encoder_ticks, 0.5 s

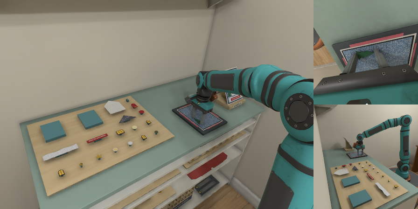R joints 50 4 111 0 64 63, 450 -465 808, 0 0 -100, 92 -38 0, 50. Camera 247 365 1417, 40 -73 -55, -85 -52 8
2616,2097,3314,2046,2780,2760,50

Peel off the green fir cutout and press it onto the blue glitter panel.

2617,2091,3308,2046,2791,2759,53
